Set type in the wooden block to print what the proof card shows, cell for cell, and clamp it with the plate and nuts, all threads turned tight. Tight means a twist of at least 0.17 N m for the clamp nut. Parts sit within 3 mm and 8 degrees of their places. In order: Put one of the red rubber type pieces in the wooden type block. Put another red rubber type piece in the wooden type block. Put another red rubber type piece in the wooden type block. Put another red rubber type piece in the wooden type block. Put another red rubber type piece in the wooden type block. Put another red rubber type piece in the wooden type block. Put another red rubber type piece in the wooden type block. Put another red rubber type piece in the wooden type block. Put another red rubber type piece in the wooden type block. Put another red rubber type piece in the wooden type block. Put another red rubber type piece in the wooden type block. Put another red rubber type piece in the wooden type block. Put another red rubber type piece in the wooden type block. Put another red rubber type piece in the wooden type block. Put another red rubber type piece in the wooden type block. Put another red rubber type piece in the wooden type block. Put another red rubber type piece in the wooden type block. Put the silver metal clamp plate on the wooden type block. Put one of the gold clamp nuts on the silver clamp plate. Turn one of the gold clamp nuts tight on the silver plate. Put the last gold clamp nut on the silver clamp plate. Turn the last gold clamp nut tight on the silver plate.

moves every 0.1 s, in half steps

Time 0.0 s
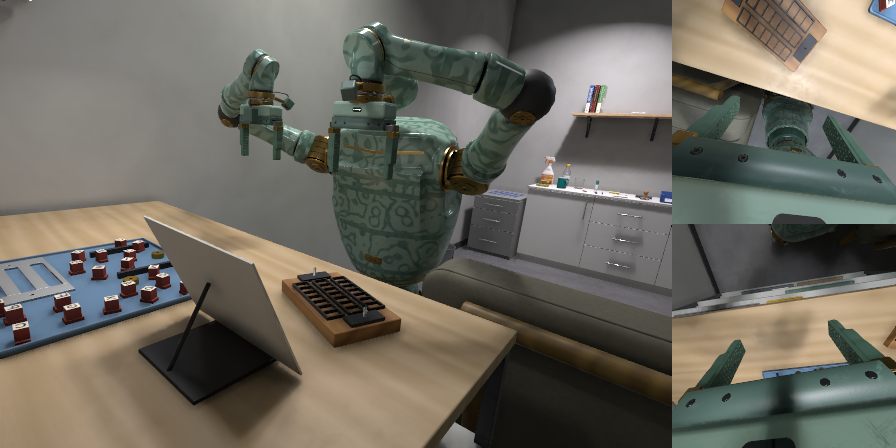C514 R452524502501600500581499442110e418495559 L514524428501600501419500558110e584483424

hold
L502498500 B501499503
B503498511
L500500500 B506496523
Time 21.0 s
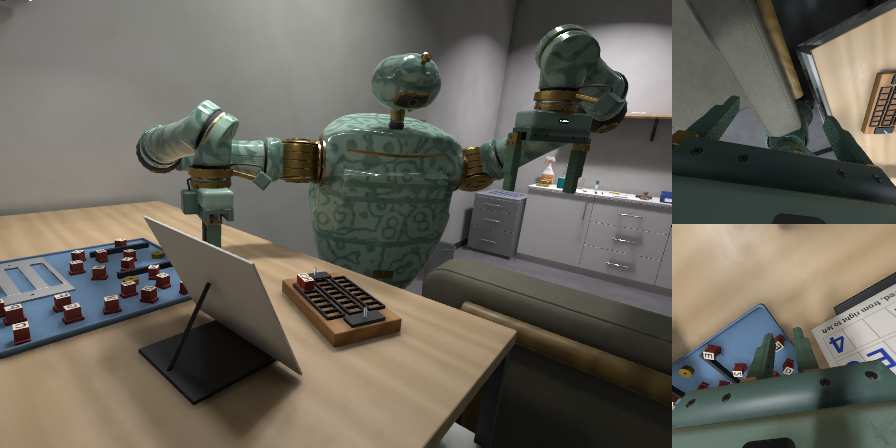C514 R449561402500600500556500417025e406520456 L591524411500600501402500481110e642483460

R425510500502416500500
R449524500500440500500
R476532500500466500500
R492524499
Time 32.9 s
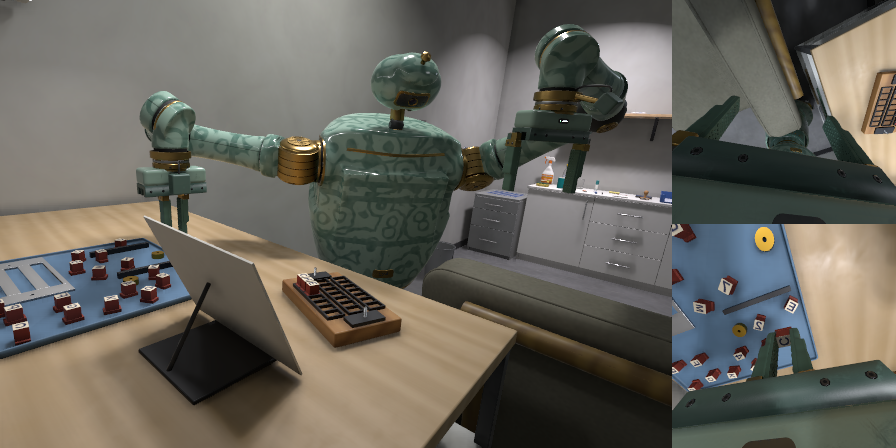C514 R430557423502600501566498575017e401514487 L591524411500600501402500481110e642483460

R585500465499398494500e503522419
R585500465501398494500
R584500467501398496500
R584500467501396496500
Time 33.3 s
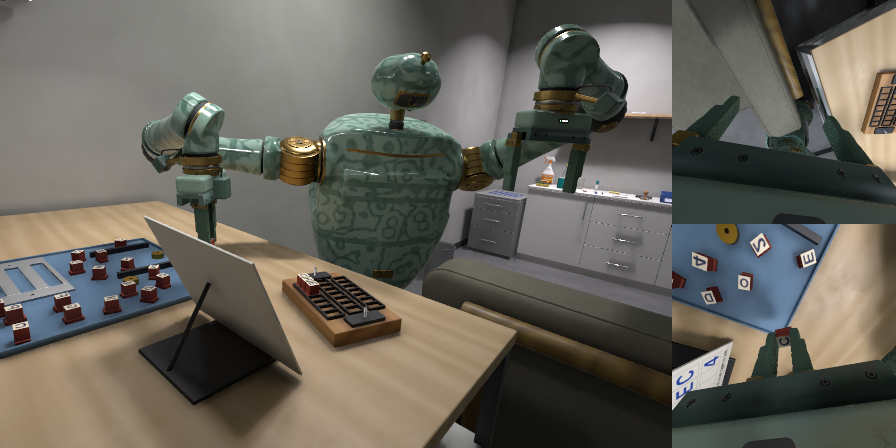C514 R447557415504600504497496600017e402520468 L591524411500600501402500481110e642483460

R584498467503396496500
R584498467503398496500
R584498467503398496500
R582498466502398498500e557490412
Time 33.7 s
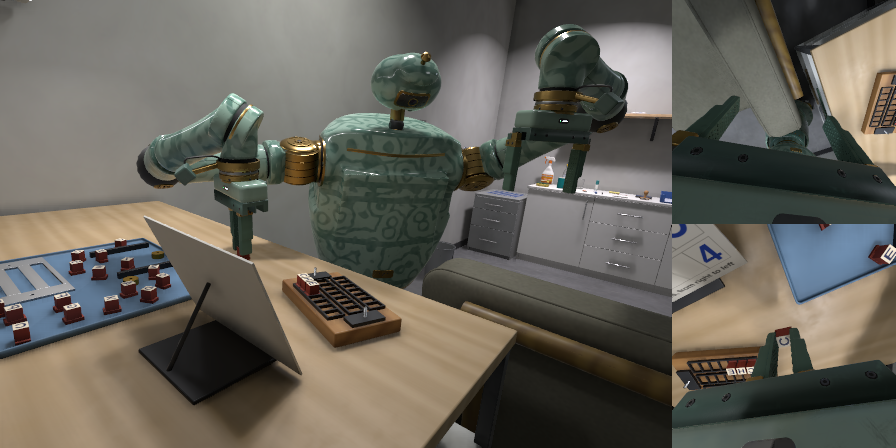C514 R465557408502600509429495570017e412527446 L591524411500600501402500481110e642483460

R580498466502396500500e559470420
R581498464502396500500e565462425
R581500464504398501500
R585506463504402501500
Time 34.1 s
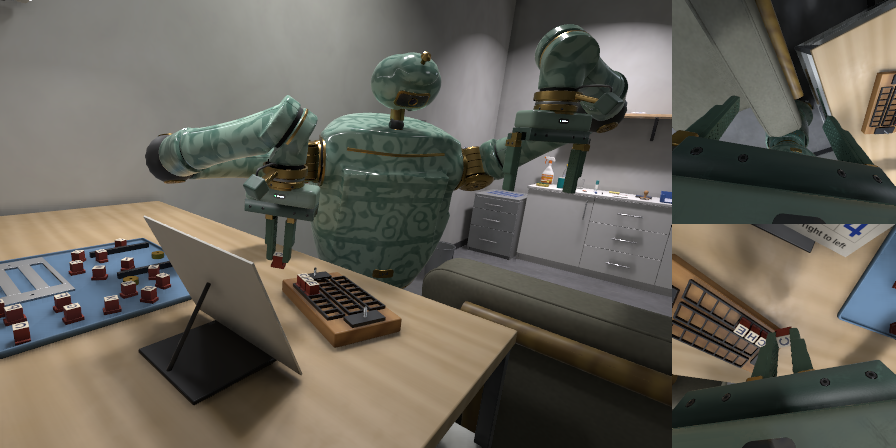C514 R482557400494599511400493503017e426520429 L591524411500600501402500481110e642483460

R585510463502410500500
R572514469500434500500
R552516478498458498500
R526512488498480498500
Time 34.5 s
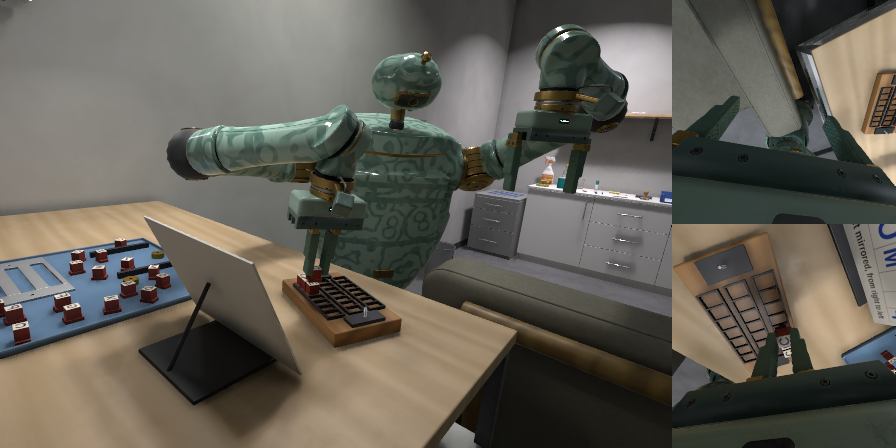C514 R497560393488599507411493454017e439518419 L591524411500600501402500481110e642483460

hold
R500500500
hold
R500500502
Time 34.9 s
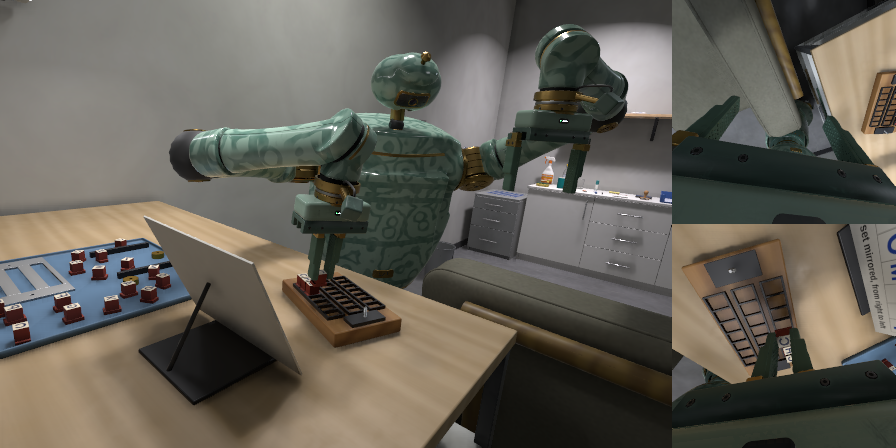C514 R498561392489599506413493452017e440518419 L591524411500600501402500481110e642483460

R500502502
R498506502
R498516502
R498526502
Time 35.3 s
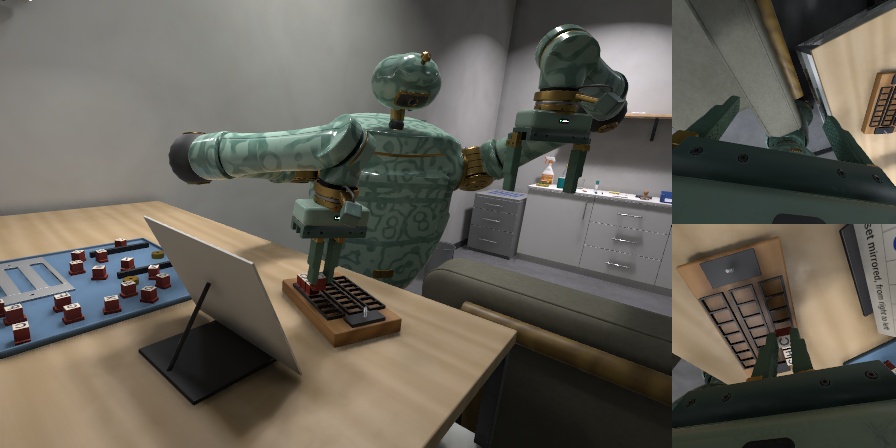C514 R498563392489599506413493452017e440519419 L591524411500600501402500481110e642483460

R500522502
R500514502
R502506500
R504504501498500498500
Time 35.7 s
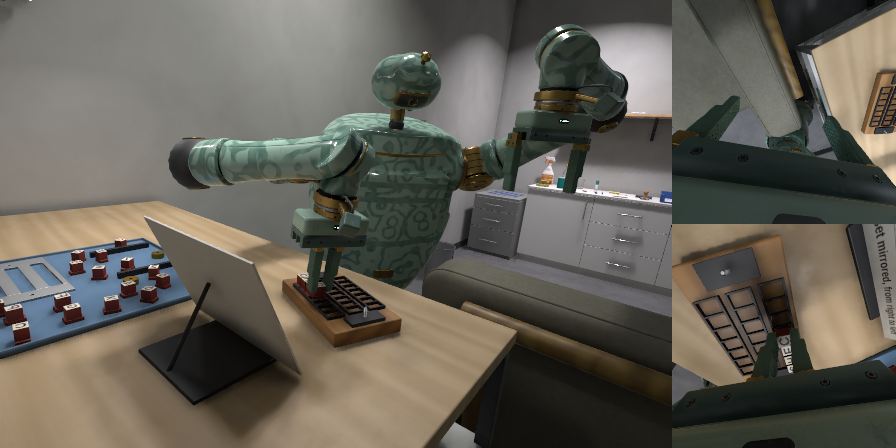C514 R498566392489599506412493452017e440521419 L591524411500600501402500481110e642483460

R502508502494500487500
R497512504490500476500
R497510504491500480500
hold
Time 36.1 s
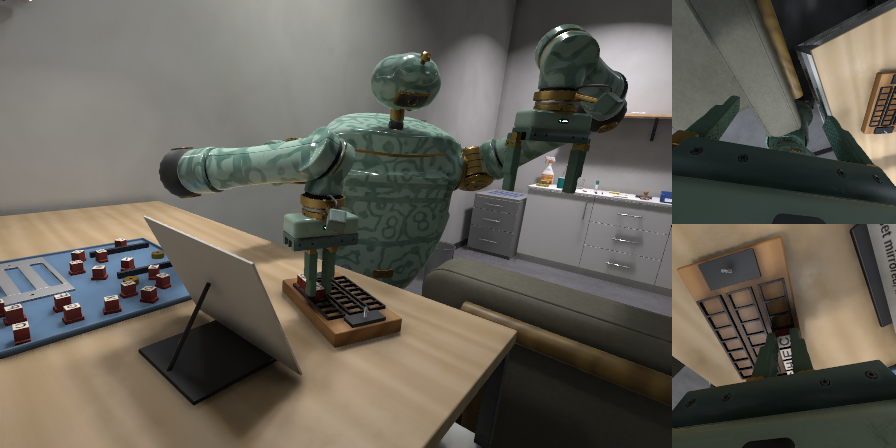C514 R497568393501600500412501452017e434526423 L591524411500600501402500481110e642483460

hold
hold
R500500500500500500510
R500500500500500500508
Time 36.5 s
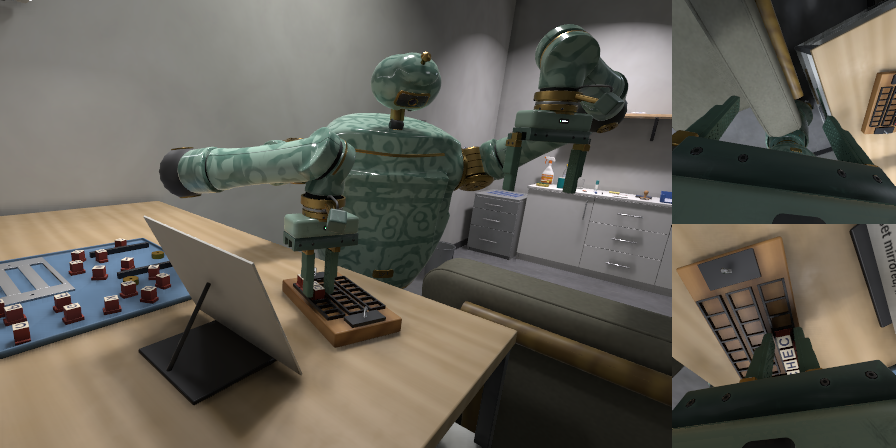C514 R497568392500600500412500452027e434526423 L591524411500600501402500481110e642483460

R500496502
R497476504
R487458504
R449462514500498500500
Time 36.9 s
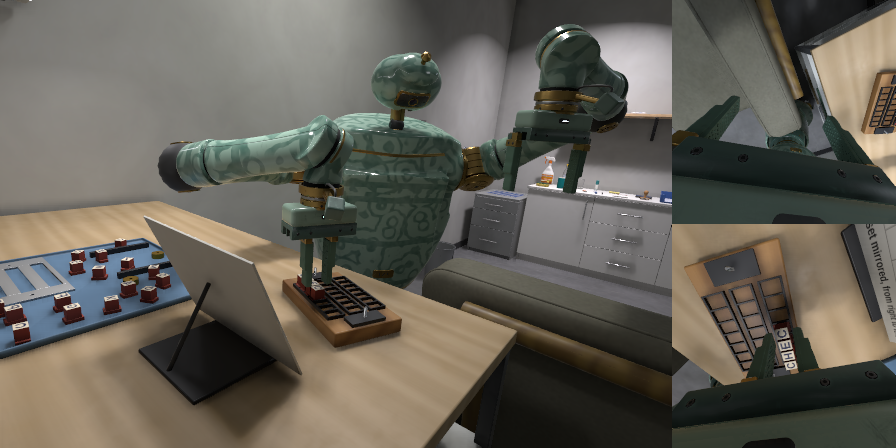C514 R495563393501600500412501452025e433524423 L591524411500600501402500481110e642483460

R405476527
R377490537502496500500
R368496540
R368500540502496500500
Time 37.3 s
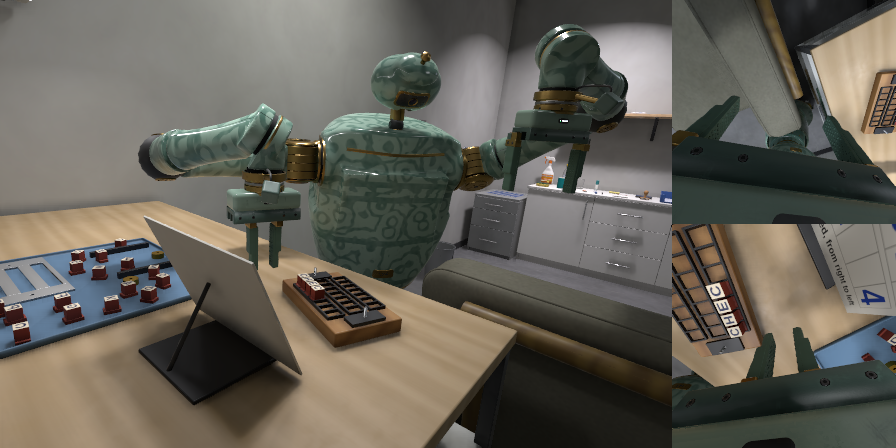C514 R470561401501600500413501450025e416522439 L591524411500600501402500481110e642483460

R366500540
R364498539500496502500
R364498539500496502500
R366500542502496502500
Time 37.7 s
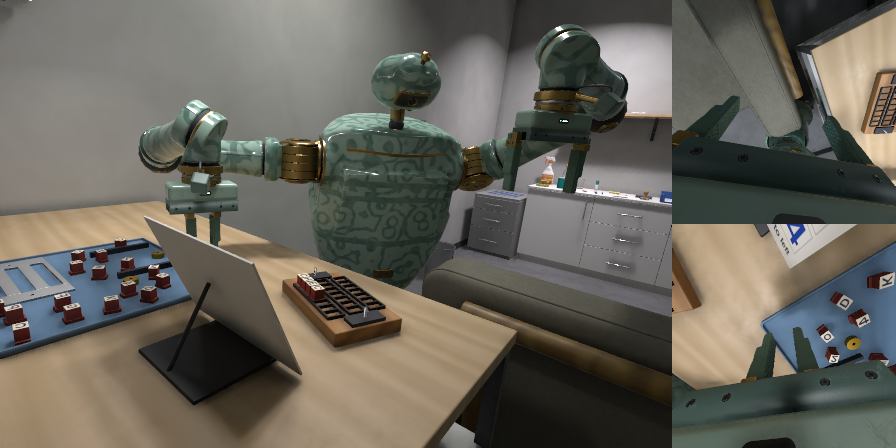C514 R443561409501600500415501448025e403521464 L591524411500600501402500481110e642483460

R366500542502496502500
R364500539
R367500532500496502500
R380500503500496502500
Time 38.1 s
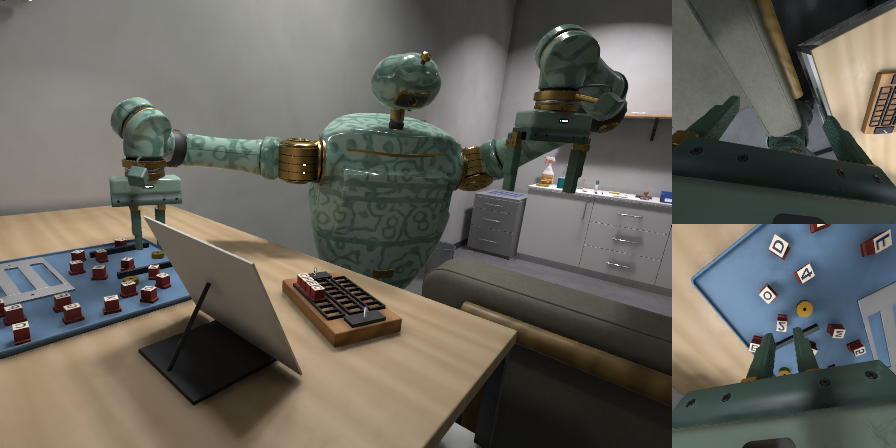C514 R415561416501600500416501446025e400520484 L591524411500600501402500481110e642483460

R406500467502494502500
R466502420502494502500
R523506390500494502500
R554514379
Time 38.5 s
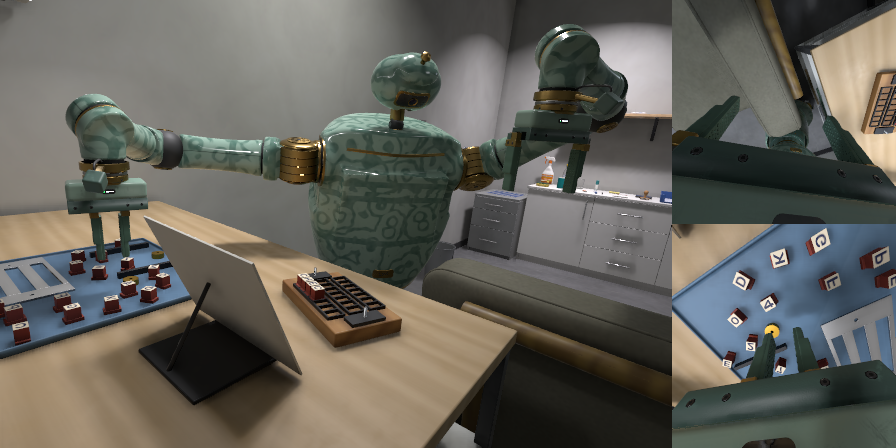C514 R411562399501600501418501442025e402520471 L591524411500600501402500481110e642483460

R556522387500498502500
R544526414
R531526444498498500500e523506447
R517516472
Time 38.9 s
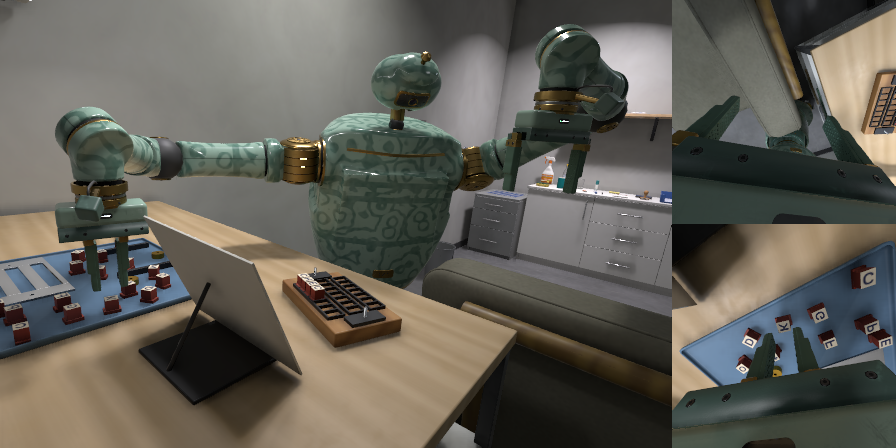C514 R418567383501600501419502441025e408524453 L591524411500600501402500481110e642483460

hold
hold
hold
R502506500
R502514498500498500500
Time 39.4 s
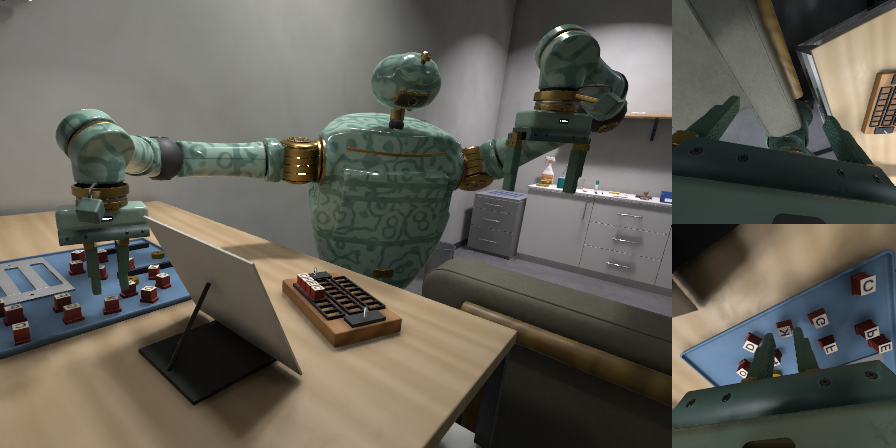C514 R419567382501600500419501441025e408524452 L591524411500600501402500481110e642483460

R502524498
R500528500
R500520502
R500508502
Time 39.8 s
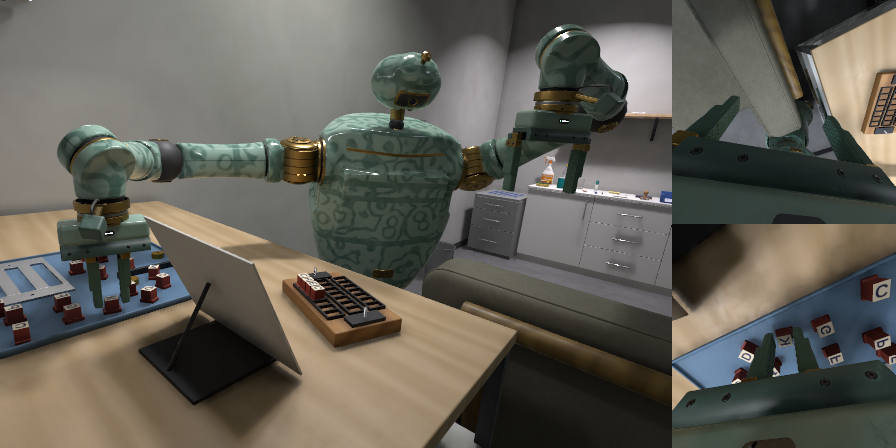C514 R419572382501600500420501441025e408525452 L591524411500600501402500481110e642483460

hold
hold
R500498500500500500488
hold
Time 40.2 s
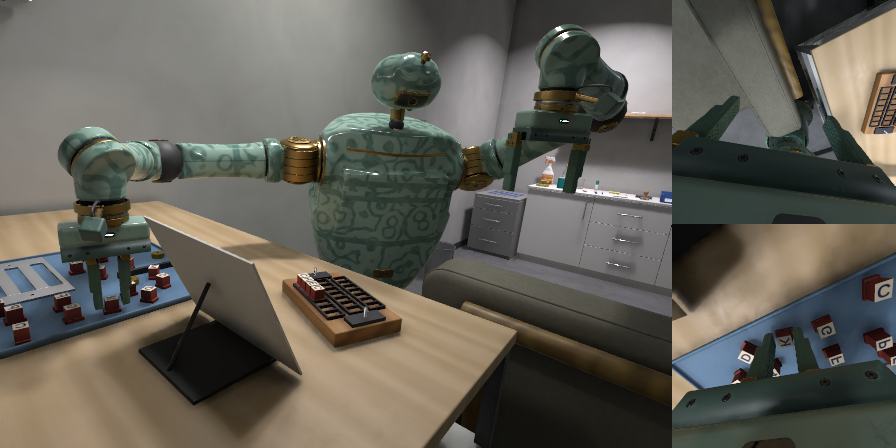C514 R419573382501600500420501441017e408525452 L591524411500600501402500481110e642483460

hold
hold
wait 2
R500478502
R499454506
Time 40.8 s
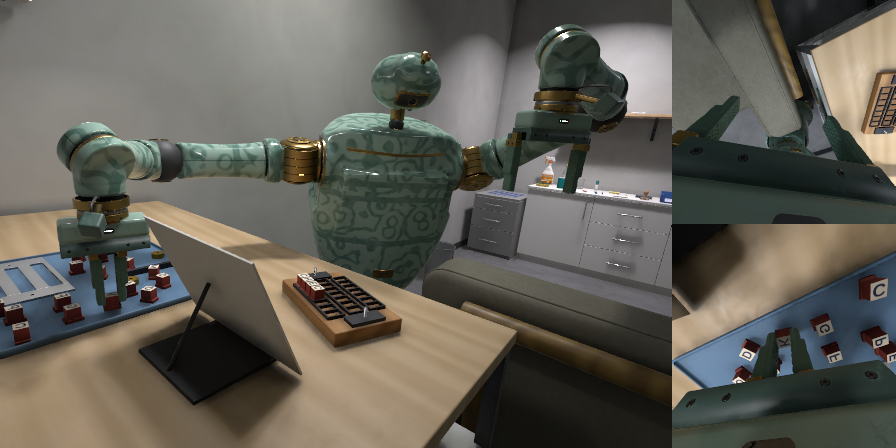C514 R419570382501600500420501441017e408525452 L591524411500600501402500481110e642483460

R487436530
R474432563500502500500
R461446593500504500500
R458468611502504500500
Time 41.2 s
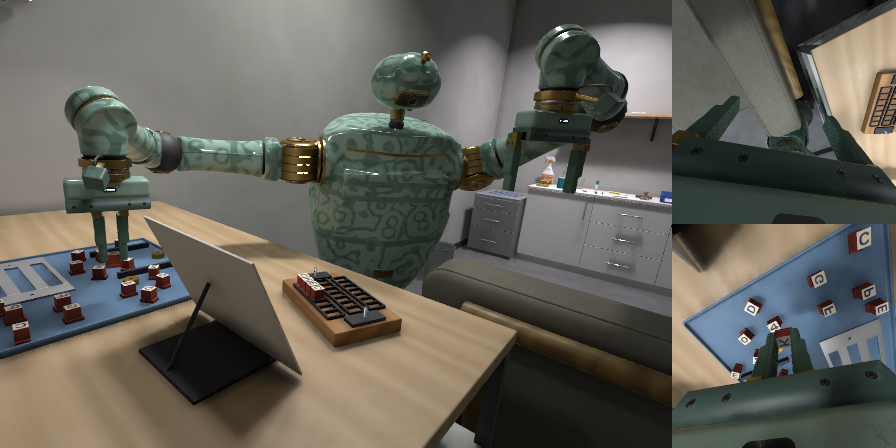C514 R413558397501600500419500442017e404521462 L591524411500600501402500481110e642483460

R487486607502504502500
R529496586502506502500
R577500537504506503500
R611500491504504503500
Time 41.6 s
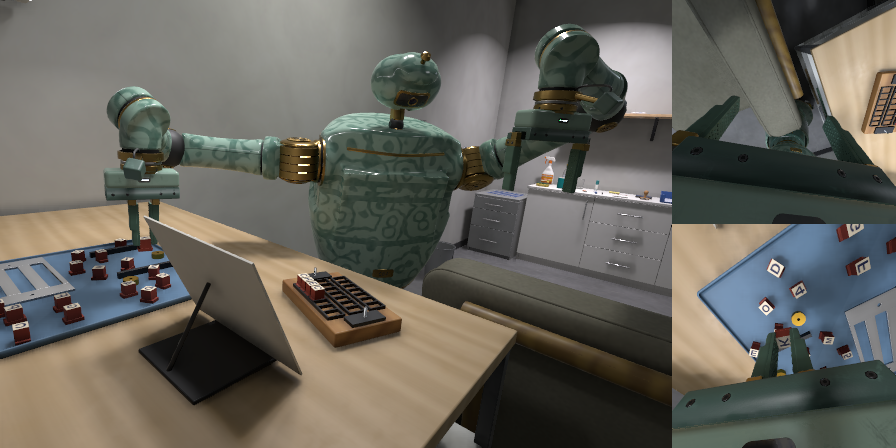C514 R422557409498600501416499445017e401520476 L591524411500600501402500481110e642483460

R631502468503504505500
R631502466503504505500
R631498468501504504500e540504391
R631498468501504504500
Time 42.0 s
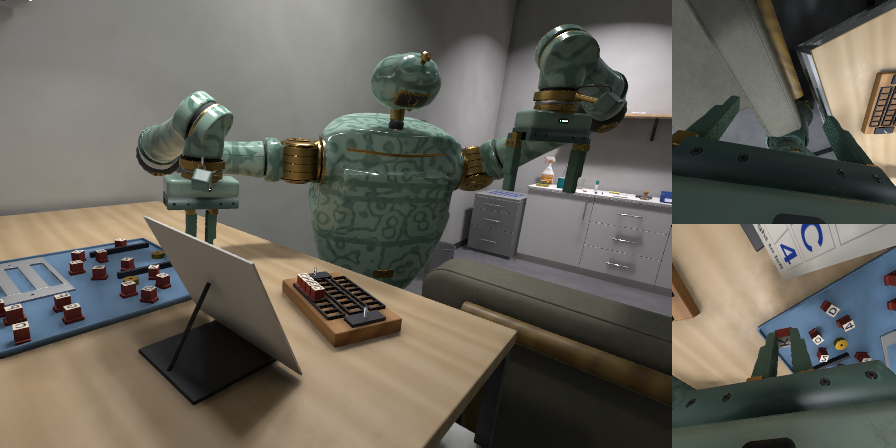C514 R449557402494600503415497448017e407522456 L591524411500600501402500481110e642483460

R631498466501504504500
R631500466502504502500
R629500468502504502500e582488402
R627500467501504504500e591478409
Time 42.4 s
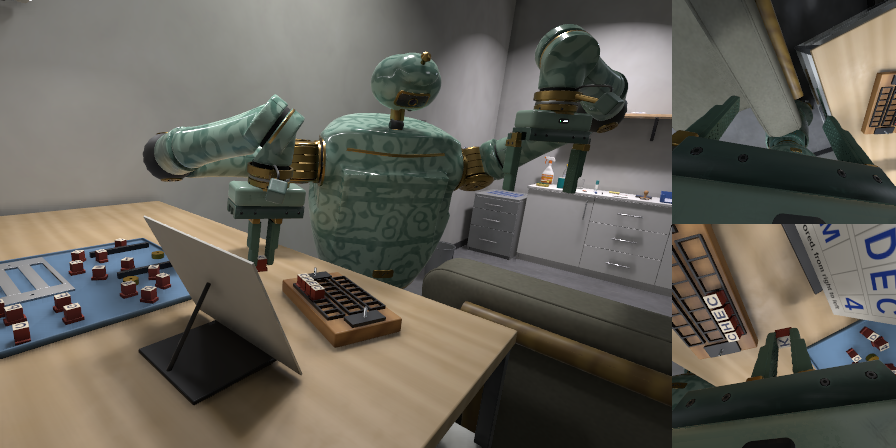C514 R476558395491599506413495450017e422521433 L591524411500600501402500481110e642483460

R625504467501504504500e598484418
R616512470e594490434
R589516478500502500500e572496455
R559516485
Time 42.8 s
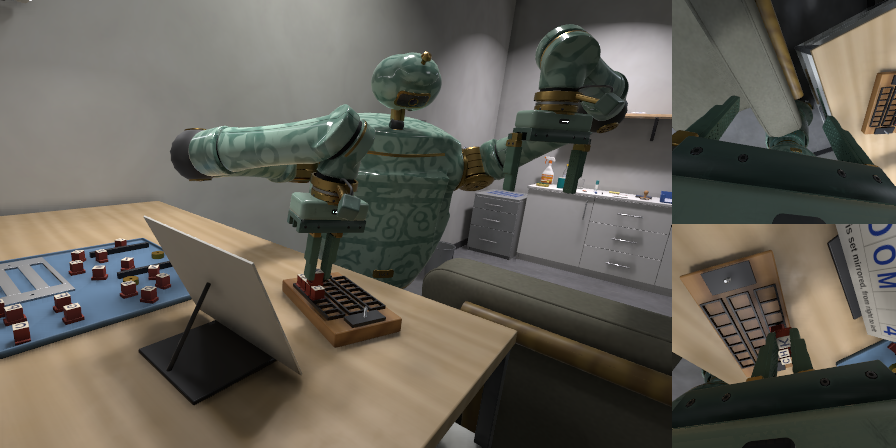C514 R498560389488599507413493452017e441518418 L591524411500600501402500481110e642483460

R528510492
R509504497
hold
hold
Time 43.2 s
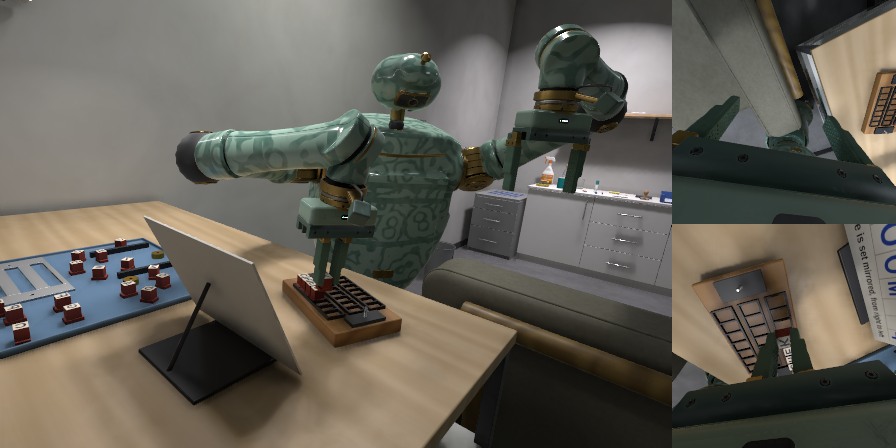C514 R500561388489599507412494452017e444519417 L591524411500600501402500481110e642483460

R498502502502500498500
R497506504505498497500
R497518504
R500526502
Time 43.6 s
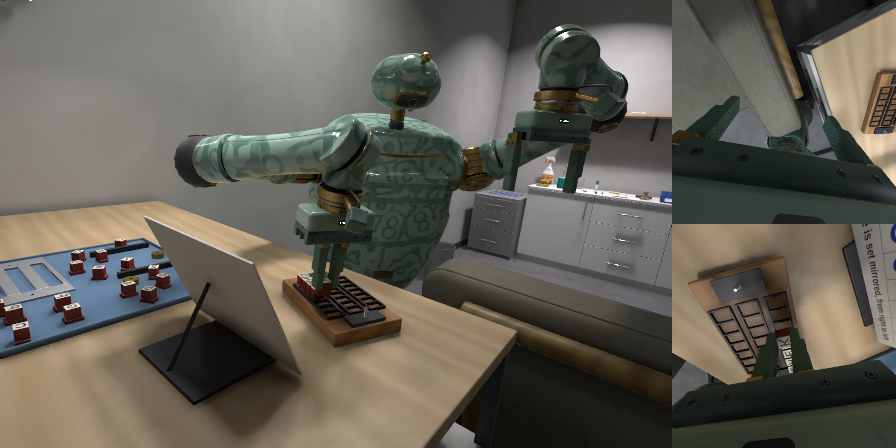C514 R500564388490599509413496451017e443520417 L591524411500600501402500481110e642483460

R500522502
R500512500
R502506500
R504504501498500498500
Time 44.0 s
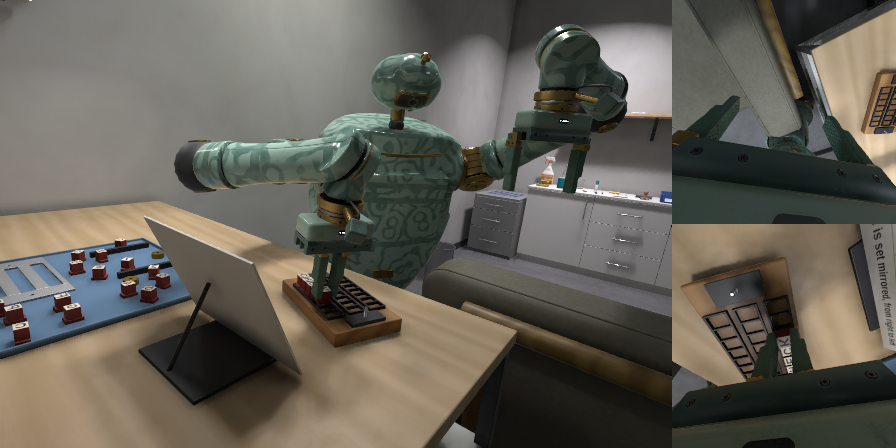C514 R500567388491599509413496451017e443522417 L591524411500600501402500481110e642483460

R502508502494500487500
R498512502490500476500
R498510502491500480500
hold
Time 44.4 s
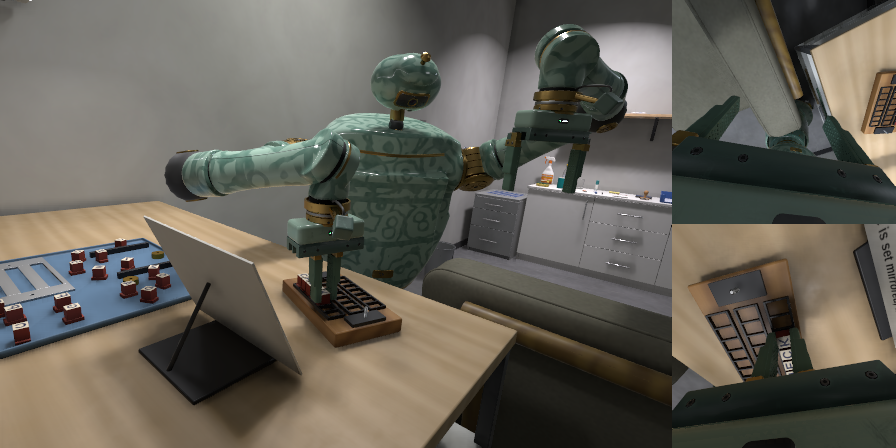C514 R500568388503600503413503451017e437527420 L591524411500600501402500481110e642483460

hold
hold
R500500502500500500510
R500500502500500500508
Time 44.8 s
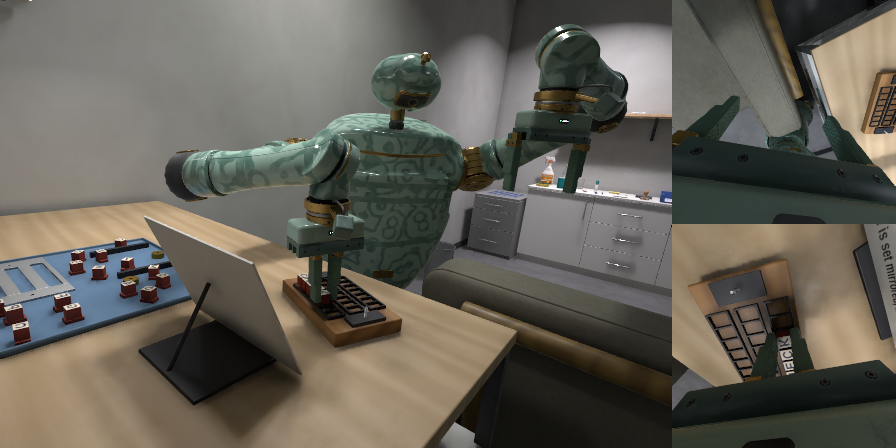C514 R500568388502600503413503451026e437527420 L591524411500600501402500481110e642483460

hold
hold
R500496500
R500478502500502500500
R493460505500508500500
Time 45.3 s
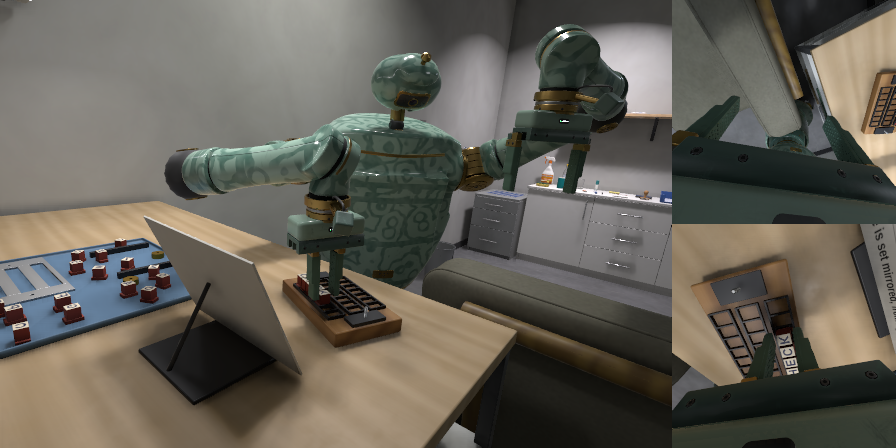C514 R500566388502600503412503452025e437526420 L591524411500600501402500481110e642483460

R460460524500534500500
R422474542500564500500
R396488556500584500500
R387496563500594502500
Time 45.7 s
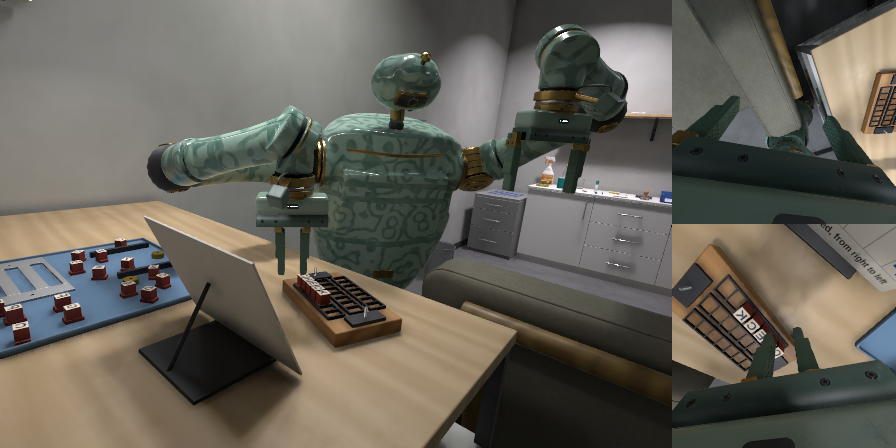C514 R483561398503600501400503498025e425525430 L591524411500600501402500481110e642483460

R382500564502598502500
R382500566502598502500
R382500566502598502500
R382500566502598502500
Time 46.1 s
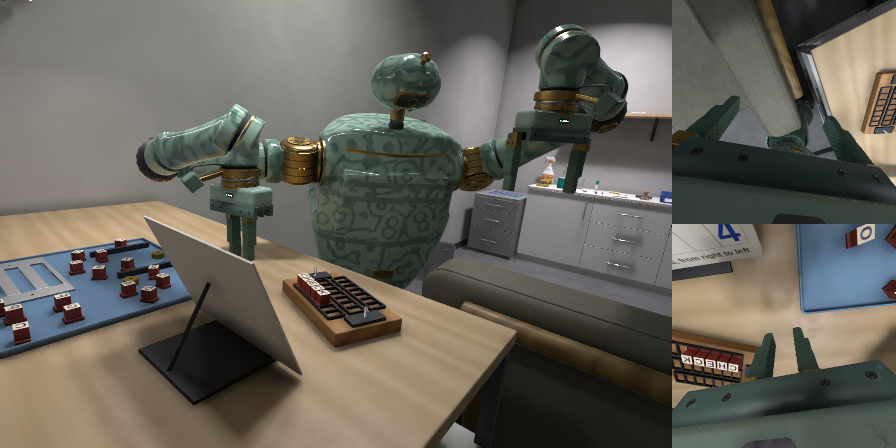C514 R459561411502600499423502564025e407524454 L591524411500600501402500481110e642483460

R380500566504598503500
R382502566504596503500
R388510565504586503500e485466635
R400520559502572502500
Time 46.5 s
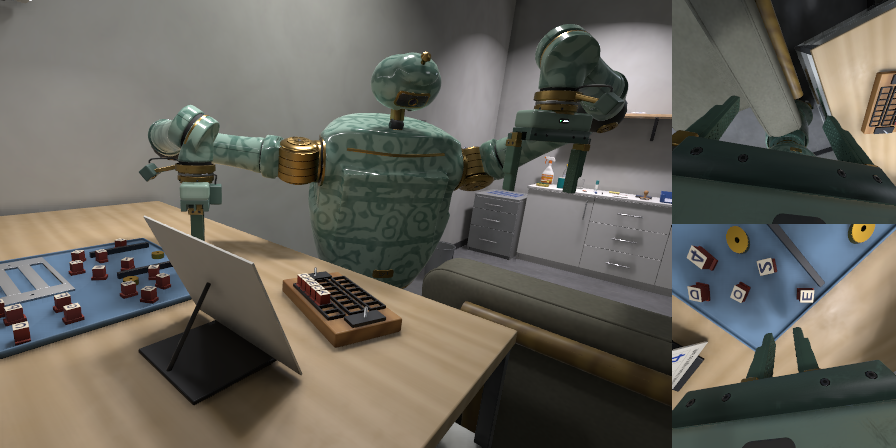C514 R436563425502600500479500598025e400516484 L591524411500600501402500481110e642483460

R424524545502548502500
R451524529502526502500
R476514512
R491504505
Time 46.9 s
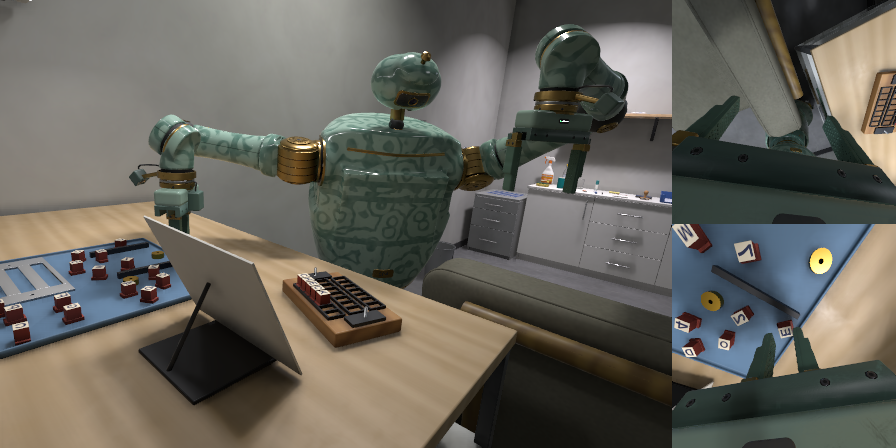C514 R427567430501600501496500600025e401514497 L591524411500600501402500481110e642483460

R500500502500500500500
hold
hold
R500498500
hold
R500498500
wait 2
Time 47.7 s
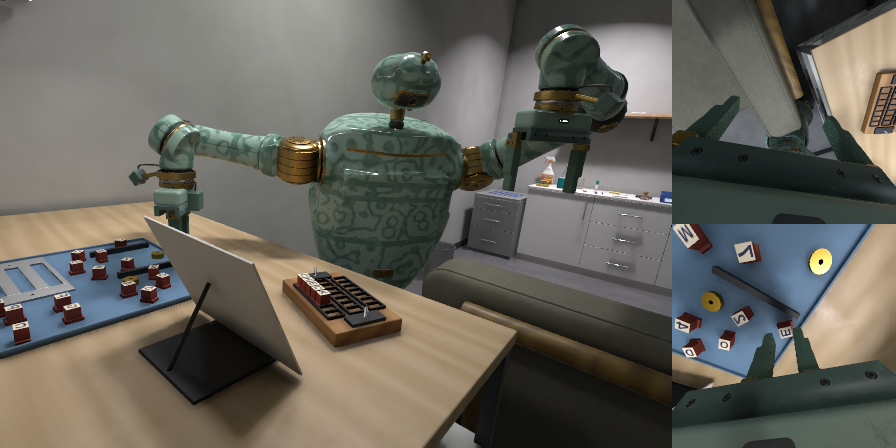C514 R427567430501600501496500600025e401514497 L591524411500600501402500481110e642483460

R502506502500498500500
R502512502
R502522502
R500526502
